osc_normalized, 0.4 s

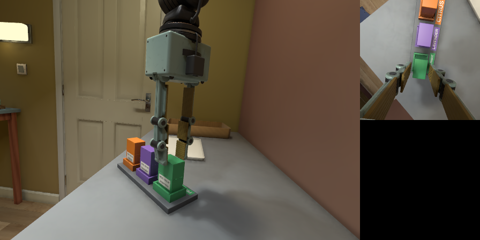R 696 -104 121, 0 0 -100, 100 -3 0, 48. Base. Camera 441 -385 252, 69 71 -15, 72 -69 8

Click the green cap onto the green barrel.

[-0.001, 0.000, 0.406, 0.000, 0.000, 0.000, 0.45, 0.000, 0.000, 0.000]
